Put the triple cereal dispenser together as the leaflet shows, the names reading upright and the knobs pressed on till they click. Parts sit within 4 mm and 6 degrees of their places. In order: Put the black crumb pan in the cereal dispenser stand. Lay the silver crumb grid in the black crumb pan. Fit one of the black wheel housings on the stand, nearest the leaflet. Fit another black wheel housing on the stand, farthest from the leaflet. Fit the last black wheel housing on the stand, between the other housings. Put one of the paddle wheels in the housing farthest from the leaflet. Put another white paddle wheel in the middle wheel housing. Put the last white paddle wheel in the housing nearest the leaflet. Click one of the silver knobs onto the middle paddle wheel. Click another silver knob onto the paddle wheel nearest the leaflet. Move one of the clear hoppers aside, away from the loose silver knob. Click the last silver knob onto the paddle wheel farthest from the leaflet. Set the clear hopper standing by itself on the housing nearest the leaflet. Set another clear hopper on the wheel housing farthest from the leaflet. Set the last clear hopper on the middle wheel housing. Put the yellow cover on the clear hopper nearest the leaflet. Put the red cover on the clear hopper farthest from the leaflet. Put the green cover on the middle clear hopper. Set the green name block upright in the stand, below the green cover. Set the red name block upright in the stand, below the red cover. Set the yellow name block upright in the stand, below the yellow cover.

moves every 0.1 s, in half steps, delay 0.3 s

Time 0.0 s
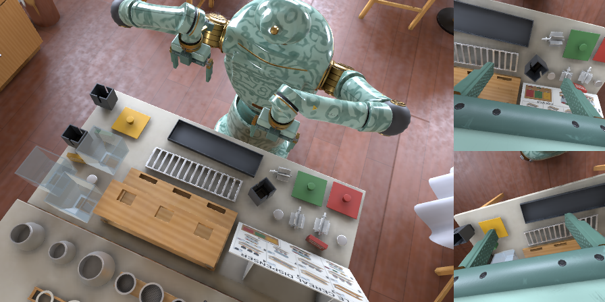C564 R486712423500600500591500458110e431687461 L549716365500600500591500459110e621672362

hold
R502494502 L502494502
R502484502e503484508 L502484502498500502500e504476513
R501472504e506468515 L502472502e501480506
R503462507498500502500e508458517 L503460507500500500500e499474506
R501454504e510452518 L501452504e499454518
R502448502e512448518 L502448502e500442526
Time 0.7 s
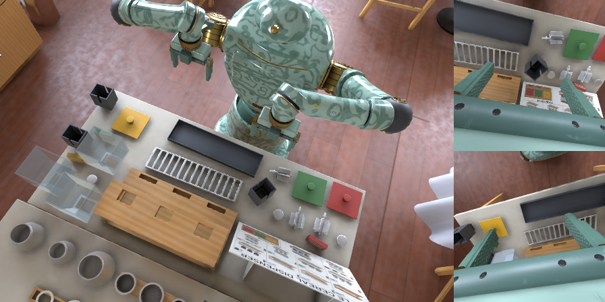C564 R486710423500600500591500458110e432686462 L549714365499600499591500459110e622670363

R502452502e510452516 L502452502e501450522
R502462500e508458513 L500462500e502458516
R500464500e506460513 L500464500e500458514
R500460500e508456513 L500460500e500456516
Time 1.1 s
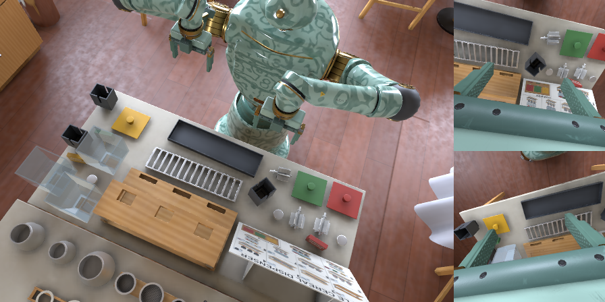C564 R486699424500600499591500458110e434675466 L550703366499600499591500459110e622661367

R500460502e508458513 L502460502e500458514
R500460502e508458513 L502462502e500458514
R500460500e508456511 L500460500e500458514
R502458500e508456511 L500460500e498458514
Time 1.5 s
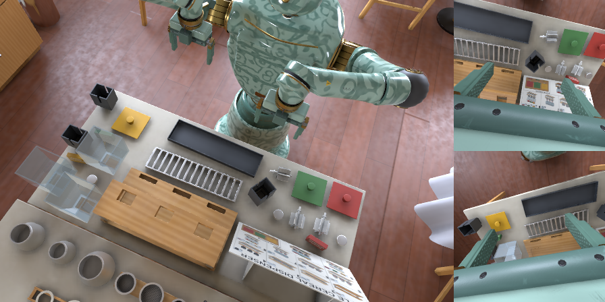C564 R487691424499600499591500458110e436666468 L550695366499600499591500459110e622651370

R502460500e508458511 L500460500e498460514
R500466500e507462509 L500466500e498464512
R500468500e505464509 L500468500e501464510
R500464500e507460509 L500464500e499462510
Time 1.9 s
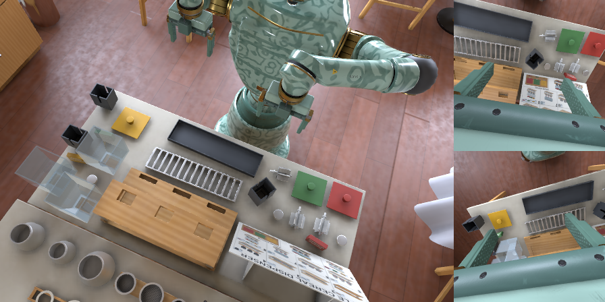C564 R487682424499600499591500458110e438656471 L550686366499600500591500459110e621642374

R500462500500500498500e507458509 L502462500e499462510
R500464498e507458509 L502466500e499462510
R500474498e505462507 L498474498e497466508
R500486500e501476504 L498486498e497478504
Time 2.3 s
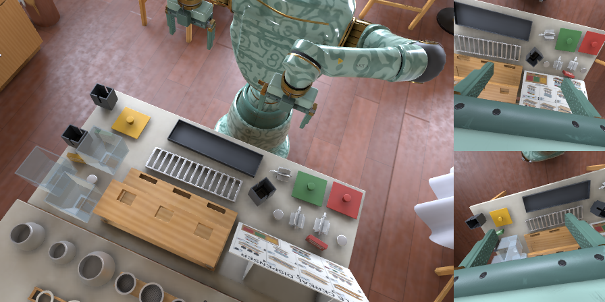C564 R486674424500600499591500458110e439647473 L550678365499600500591500459110e621633376

R498496500500500500500
L500500500
hold
L502496502500500500500
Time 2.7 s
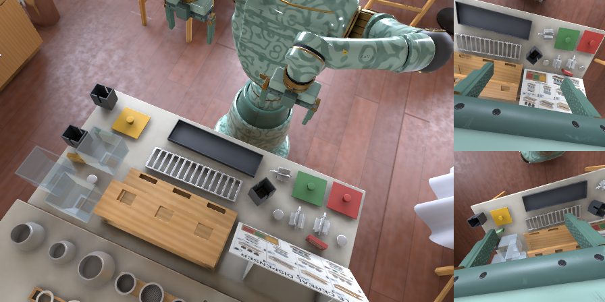C564 R486670423500600500591500458110e440640475 L549674365499600499591500459110e620626378

L502496502
hold
B503501500
B507503501
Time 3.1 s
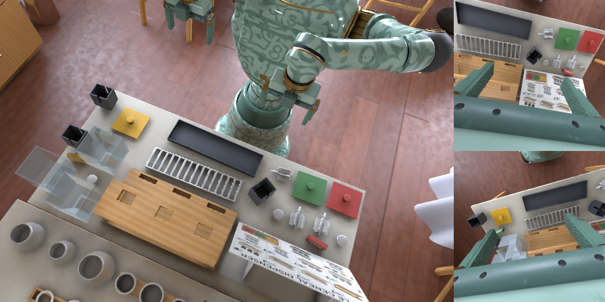C564 R486670423500600500591500458110e440640475 L549674365499600500591500459110e621626377

B510505501
B513506502
B516507502
B519509502
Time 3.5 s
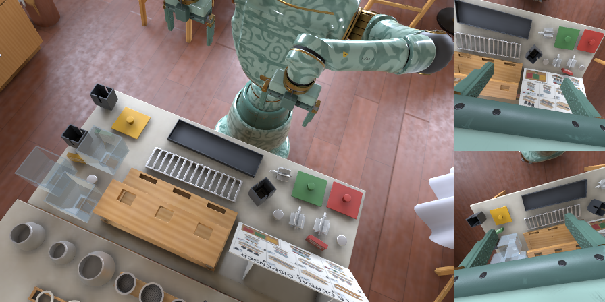C564 R486670421500600500591500458110e440640473 L549674363499600500591500459110e621626376

L500500500 B521510502
B523510503
B525511503
B525511503
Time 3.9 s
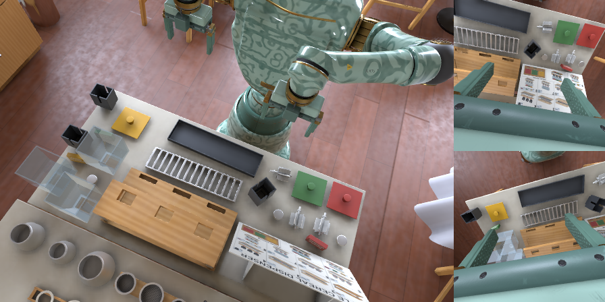C564 R486670412500600500591500459110e440640465 L550674354499600500591500459110e621626369

B526512503
B526512503
B525511503
B523510503
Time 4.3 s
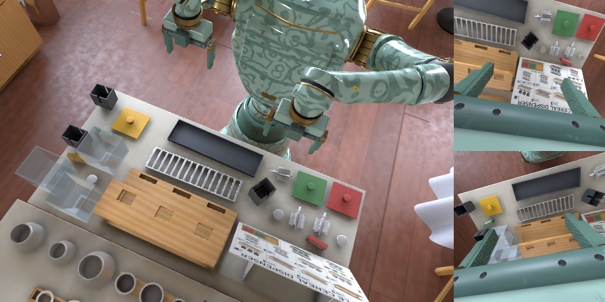C564 R487670400500600500591500459110e440640452 L551674342499600500592500460110e622626358

B521510503
B520509502
B517507502
B514506502
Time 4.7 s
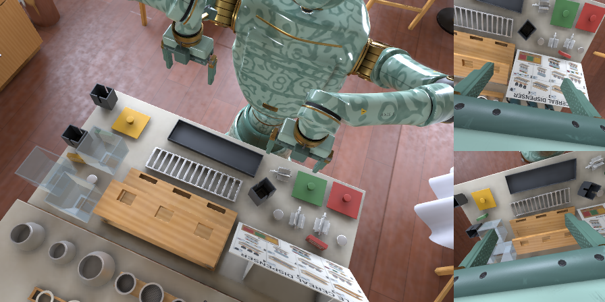C564 R488670387500600500592500460110e441640439 L553674330499600500592500461110e623626346

B511505501
B507504501
B504502501
hold
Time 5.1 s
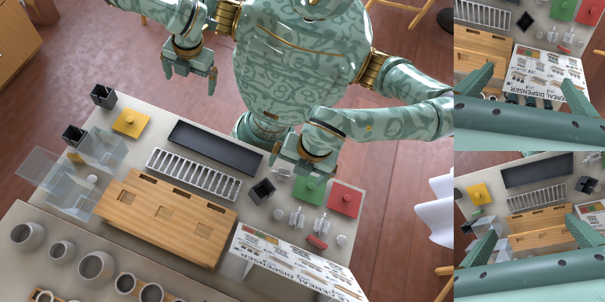C564 R488670379500600500592500461110e441640430 L554674322499600500592500462110e624626338

hold
hold
hold
hold
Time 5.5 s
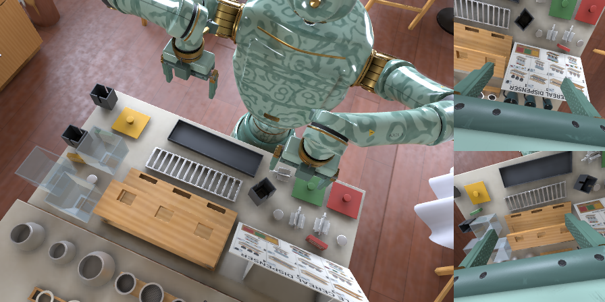C564 R489670377500600500592500461110e441640427 L554674321499600500592501462110e625626336

hold
R504502503500500498500
R508504501501498496500
R514506502501496492500e500502500
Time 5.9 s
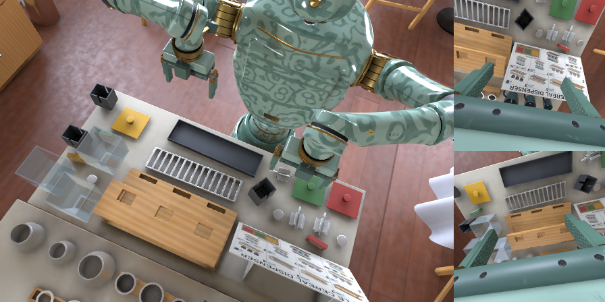C564 R489670377500600500592500461110e441640427 L554674321499600500592500462110e625626336

R520510501504496488500e498504500
R526512504504496486500e499506496
R532512505505496482500e496508497
R538512506505496477500e496510499
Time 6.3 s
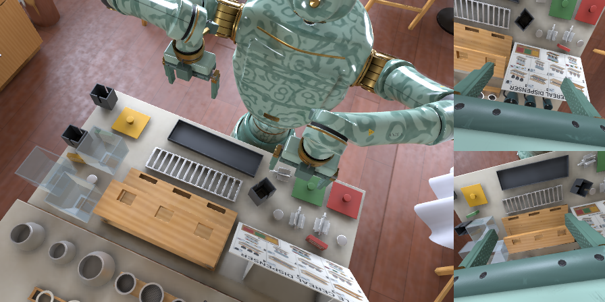C564 R491671377505600501593496463110e441640427 L554674321499600500592500462110e625626336

R546512507506498473500e496512497
R553510508507500469500e494516497
R561506509509500465500e494514497
R567502512512504459500e494516499
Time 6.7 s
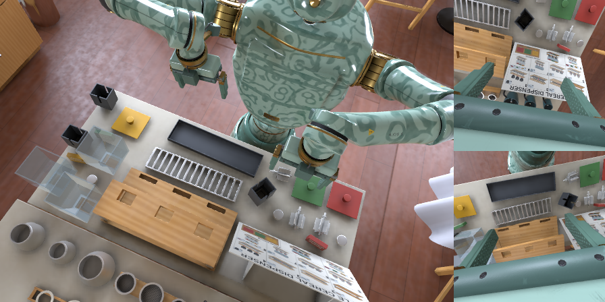C564 R497674378517599505593486465110e440642426 L554674321499600500592500462110e625626336

R573494513515508454500e494518499
R575484511517512450500e492522501
R578474507522516447500e494520497
R576462503528522446500e494520497
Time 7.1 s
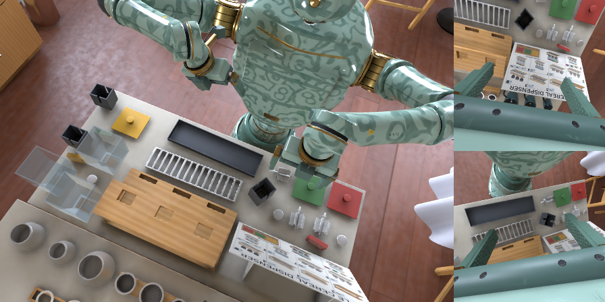C564 R512675380545588512584463461110e439645425 L554674321499600500592500462110e625626336

R573452497533528442500e492526501
R565444485539534441500e492528501
R553436471545538442500e494522501
R541434455553544441500e494526501
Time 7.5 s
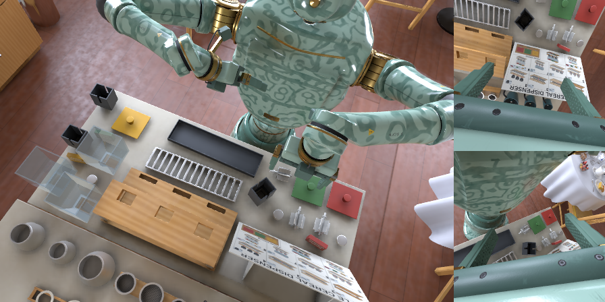C564 R529669381577561518559443442110e438649425 L554674321499600500592500462110e625626336

R525442439561548444500e491528505
R507454422566550447500e493530503
R491472412572552450500e494530501
R478496404580554453500e491530507
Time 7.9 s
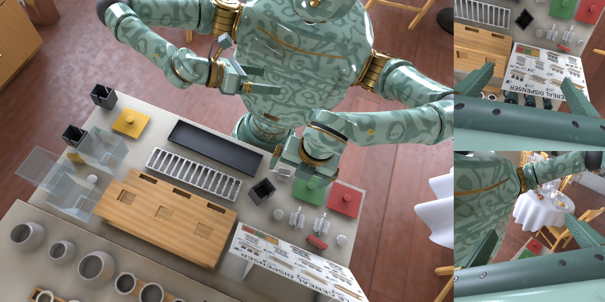C564 R540656374598519505513455411110e437654424 L554674321499600500592500462110e625626336

R466524402587554456500e495528503
R457556407590552463500e495528503
R449586418593550469500e495530505
R449614438597548474500e497528506
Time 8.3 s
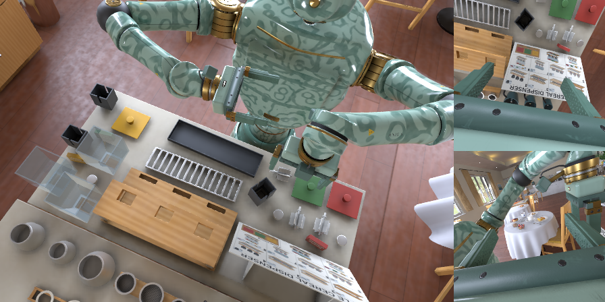C564 R537652354594491468469514406110e436659425 L554674321499600500592500462110e625626336

R453636463595546484500e497528504
R461650492589540497500e497522504
R469652520579530512500e500520498
R477640543567516528500e501516492
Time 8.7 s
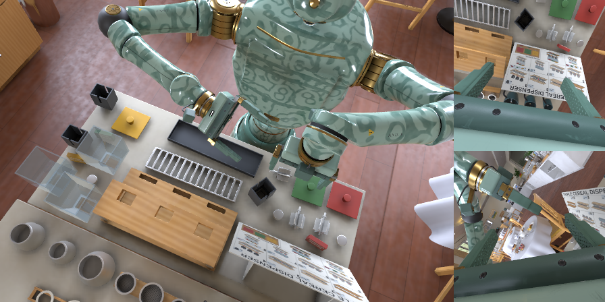C564 R527673337575508434453576455110e435665425 L554674321499600500592500462110e625626336

R483624560552498542500e502512488
R486602569537480552500e502508486
R487580573524464556500e505506482
R486562571516452557500e507506477
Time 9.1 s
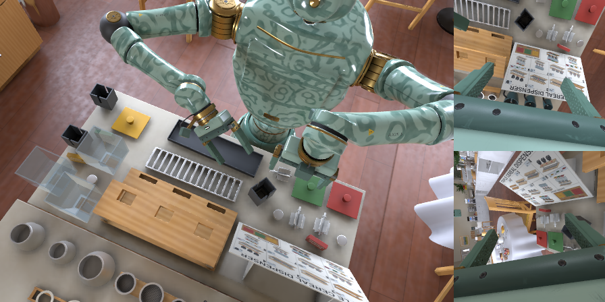C564 R521704343558553438438578510110e434670425 L554674321499600500592500462110e625626336

R482548566510442556500e510506473
R479536562509436552500e507504477
R475528557507434548500e507504479
R477520549504432543500e507504477
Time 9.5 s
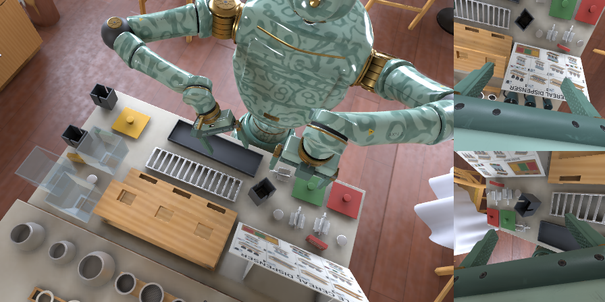C564 R517721358543583464411545498110e435672422 L554674321499600500592500462110e625626336

R475512543505434537500e507504479
R476506537506438531500e507504483
R477504531506442527500e507504483
R480502525505446523500e506502485
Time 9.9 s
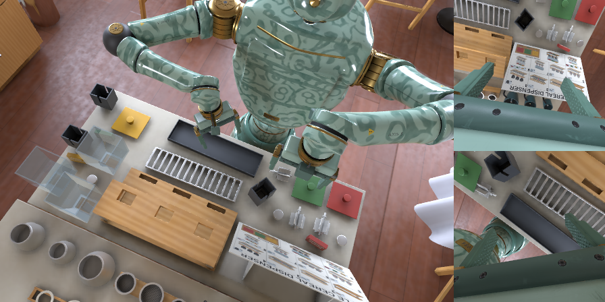C564 R512727370524596484412515454110e436674418 L554674321499600500592500462110e625626336

R481500521505452521500e506502485
R484498516506460517500e506502485
R488498512504468513500e504502488
R491498509503474508500e503502494
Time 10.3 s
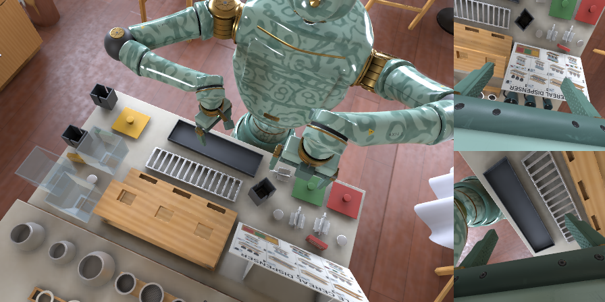C564 R507728377510599495438502422110e438675415 L554674321499600500592500462110e625626336

R493498507503482507500e503500494
R495498505501490504500
hold
hold
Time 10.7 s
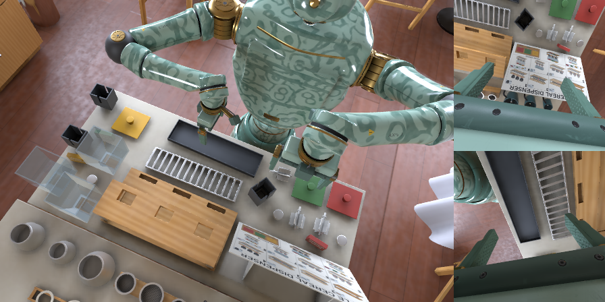C564 R504728379502600499457500410110e438675413 L554674321499600500592500462110e625626336

hold
R502522500500500500460
R502548500500500500460
R500572502500500500460
R498586502500500500460
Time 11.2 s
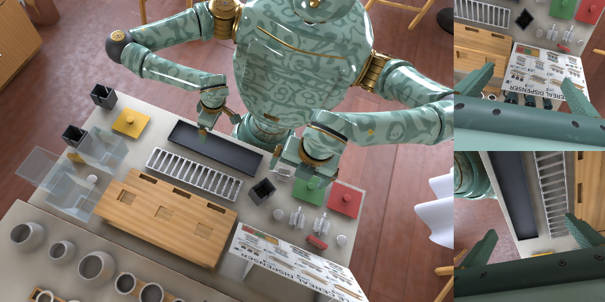C564 R504728380500600500460500408110e439675413 L554674321499600500592500462110e625626336

R500592502500500500460
R500592502
R500592502
R500588502
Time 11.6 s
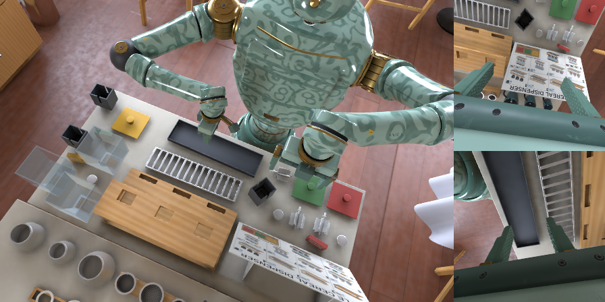C564 R504743380500600500460500408039e439686414 L554674321499600500592500462110e625626336

R500570502
R500548500
R500524500
hold
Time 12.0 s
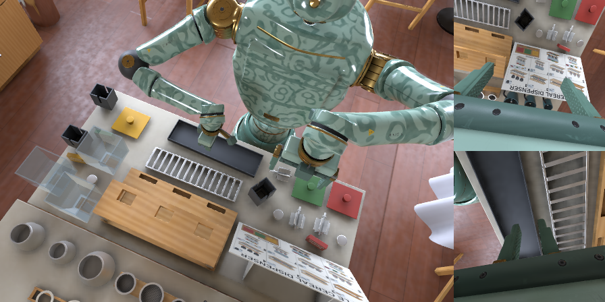C564 R504764380500600501460501408028e442699418 L554674321499600500592500462110e625626336

hold
hold
hold
R498524500500502500500
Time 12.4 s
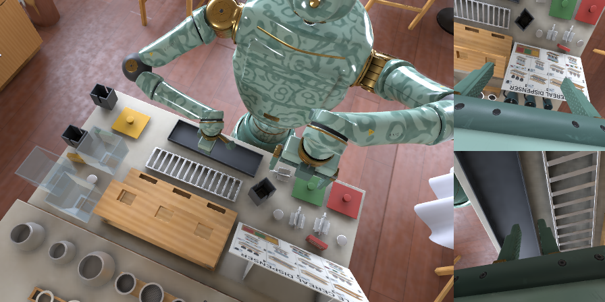C564 R503770380500600500460500408028e443703419 L554674321499600500592500462110e625626336

R496550497
R496560499500502500500
R498558500
R500552502
R500544502498500500500
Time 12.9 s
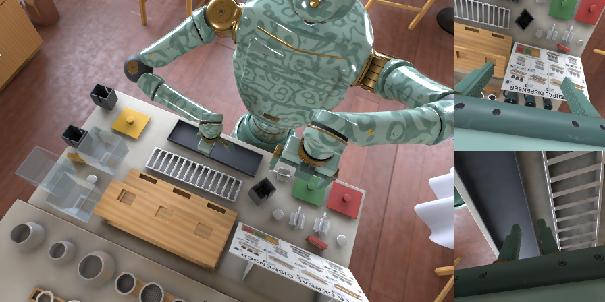C564 R503776379500600500459500409028e444706420 L554674321499600500592500462110e625626336

R500524500
R502506500
hold
R500502500500500500472
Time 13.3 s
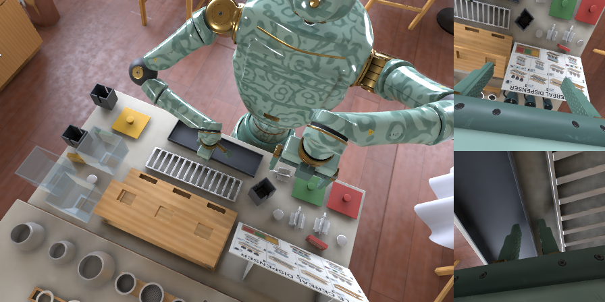C564 R503788379500600500459500409028e446711421 L554674321499600500592500462110e625626336

R500502500
hold
hold
hold
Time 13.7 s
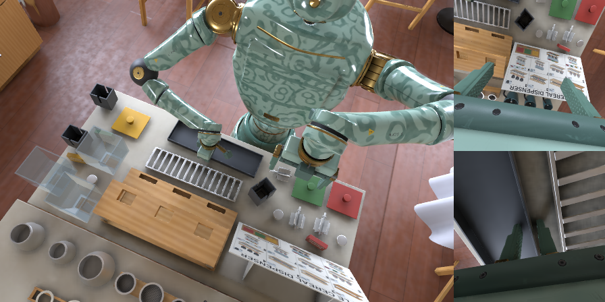C564 R503788379500600500459500409009e447712421 L554674321499600500592500462110e625626336

hold
R500474500
R500442500
R500412500
R502396502
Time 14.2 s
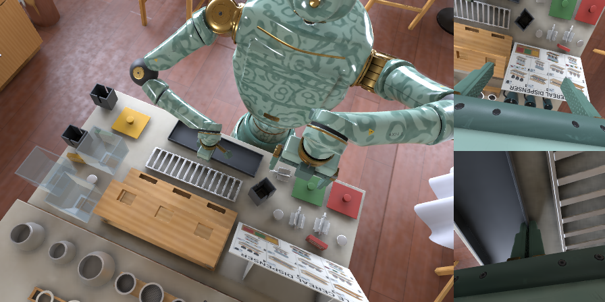C564 R503788379500600500459500409002e447712421 L554674321499600500592500462110e625626336

R502394502500502500500
R500400500500506500500
R500422500502522500500
R500446498502538500500
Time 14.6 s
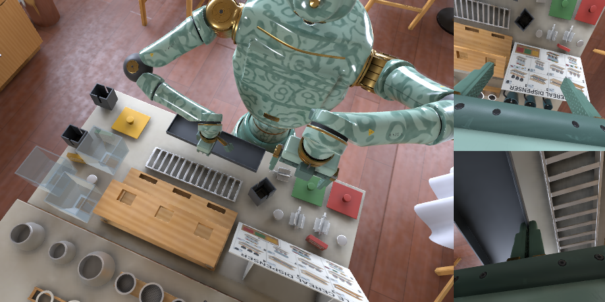C564 R503771380500600499459500409002e443704420 L554674321499600500592500462110e625626336

R497464493502546500500
R493476491500548500500
R490482486500548500500
R488486484500546500500
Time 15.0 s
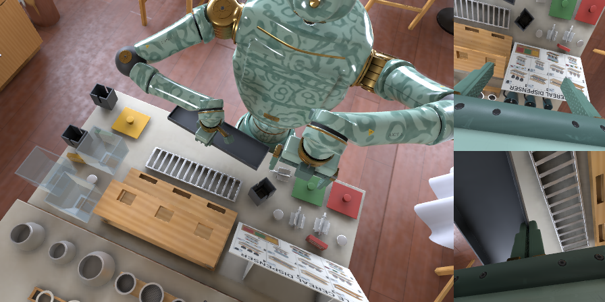C564 R503754379500600500444500417002e440693417 L554674321499600500592500462110e625626336

R488488484500546500500
R486490484500546500500
R486490484500548498500
R488492484500548498500
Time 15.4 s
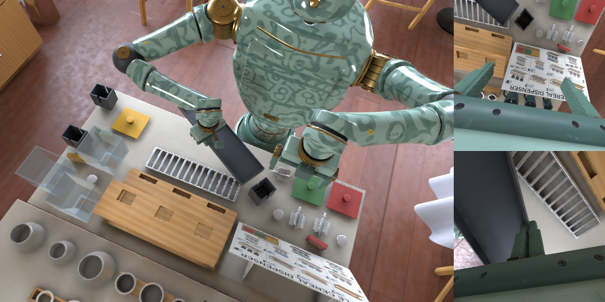C564 R500750376500600500418500443002e439689416 L554674321499600500592500462110e625626336

R488492482500548500500
R487492482500548500500
R487492482500546500500
R487490482500546500500
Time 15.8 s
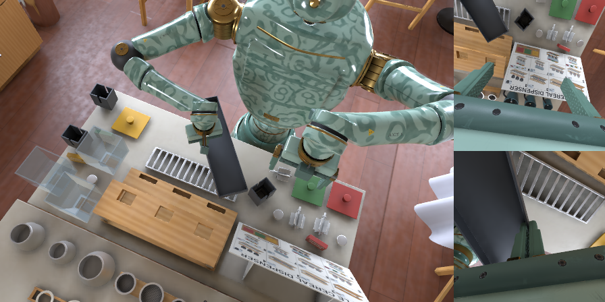C564 R498749373500600500403500477002e439687416 L554674321499600500592500462110e625626336

R488490482500548500500
R488492482500548500500
R488494482500546500500
R486494484500546500500
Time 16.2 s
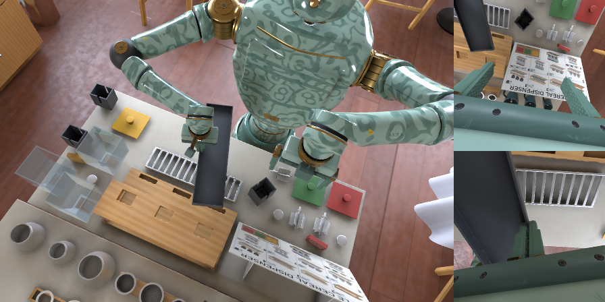C564 R495747369500600500400500510002e439684415 L554674321499600500592500462110e625626336

R486492484498548500500
R488492484498544500500
R494494489500526500500
R499496496500508500500
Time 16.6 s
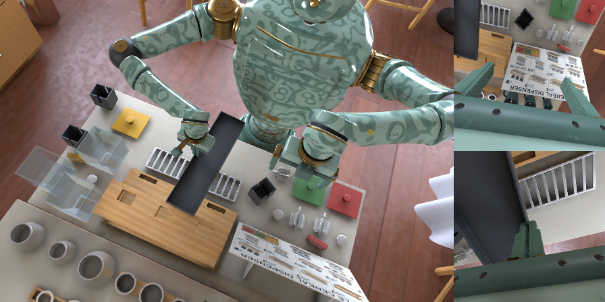C564 R492746364500600501413500550002e439682414 L554674321499600500592500462110e625626336

hold
R502498502
hold
hold
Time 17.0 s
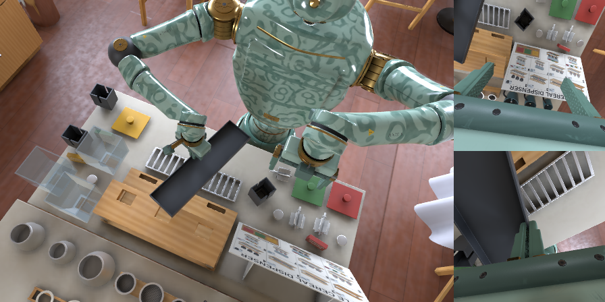C564 R490745362500600500426500567002e439681413 L554674321499600500592500462110e625626336

R495496493500522500500
R488494484500544500500
R487492482498548500500
R487492482498546500500
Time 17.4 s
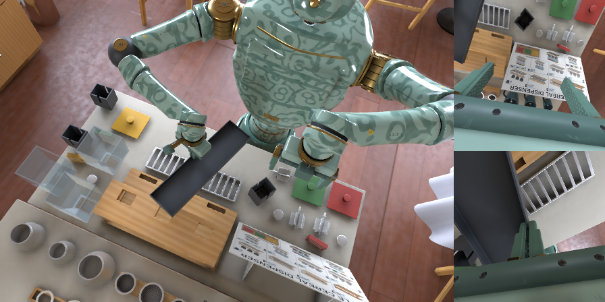C564 R490745362500600500426500567002e439681413 L554674321499600500592500462110e625626336

R487494482500548500500
R488494482500548500500
R487494482498548500500
R487494482498548500500
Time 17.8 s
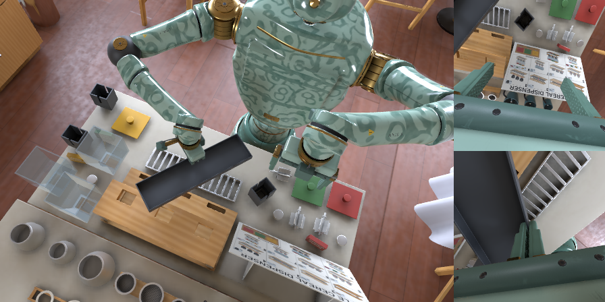C564 R487744358500600500453500589002e439679412 L554674321499600500592500462110e625626336

R487494482500548500500
R487496482500546500500
R487500482500546502500
R488508482500546502500
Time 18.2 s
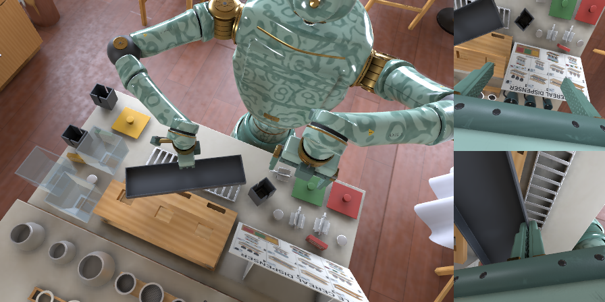C564 R484744354500600500490500600002e440677411 L554674321499600500592500462110e625626336

R494530489498536500500
R498554498498524500500
R500568502
R500572502
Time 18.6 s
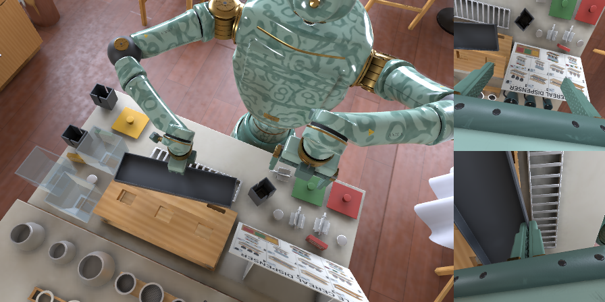C564 R481744349500600501527499596002e441676409 L554674321499600500592500462110e625626336

R502572502498500502500
R502574502
R500572500
R498570498
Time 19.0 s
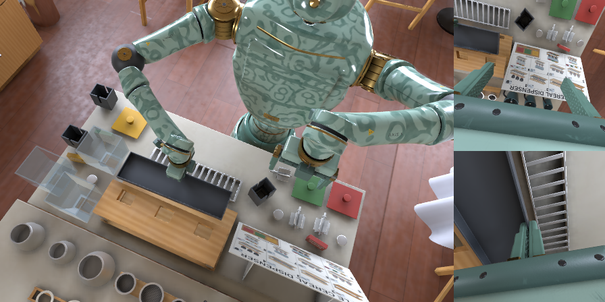C564 R481759349500600500537499593002e442684408 L554674321499600500592500462110e625626336

R494558485
R488544470
R484524459
R482508459
